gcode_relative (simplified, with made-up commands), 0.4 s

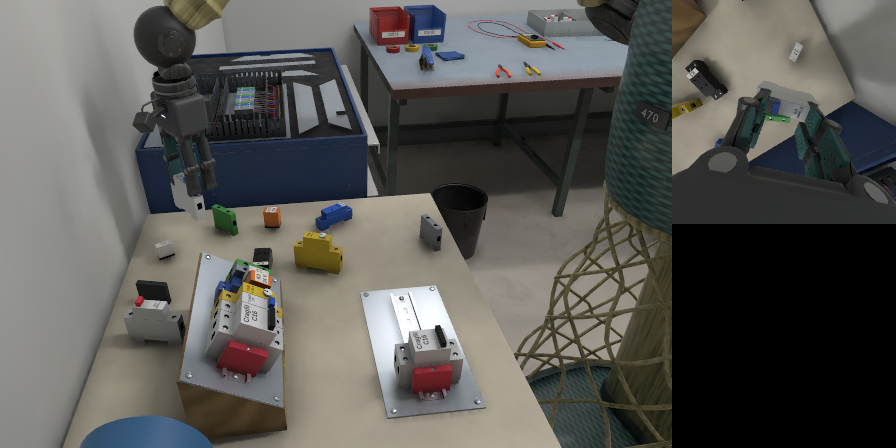R 870 -261 134, 0 0 -100, 43 -90 0, 44. Base. Camera 858 577 553, -23 -80 -55, -96 29 -2

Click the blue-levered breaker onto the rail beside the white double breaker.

G91 G1 X-64.2 Y93.5 Z5.7 A0.1 B-0.3 C13.0 S33.5
